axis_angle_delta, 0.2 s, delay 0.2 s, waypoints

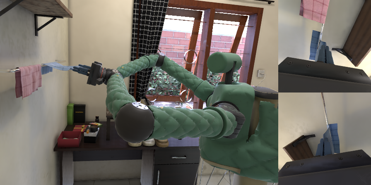R 919 168 1369, 87 42 23, 21 10 -97, 2. L 835 339 1368, 88 42 23, -21 -10 97, 2. Base. Camera 236 1200 1457, 28 -94 -19, -95 -29 6

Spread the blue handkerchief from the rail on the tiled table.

right position: -4.2 -2.1 2.3; rotation: -0.46 0.89 0.01 12.4; gripper: 0.0
left position: -4.2 -1.9 2.3; rotation: -0.44 0.90 0.02 12.6; gripper: 0.0
base: 0.0 0.0 0.0
